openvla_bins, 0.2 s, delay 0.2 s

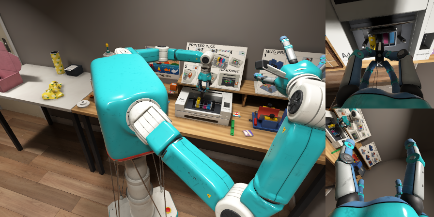R 317 -102 494, 30 -47 83, 87 -21 -44, 126, tips 0 -73 123, 72 0 123, 0 72 123, -72 0 123. L 265 -123 1276, 2 81 58, 94 -22 28, 24, tips 0 18 121, 20 0 122, 0 -20 122, -19 0 121. Base. Camera 1665, -1 -81 -58

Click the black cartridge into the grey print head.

128 128 128 128 128 128 255 128 128 128 128 128 128 128 128 128 128 128 128 128 128 129 128 124 126 18 128 128 128 128 128 128 128 128 128 128 128 128 128 128 128
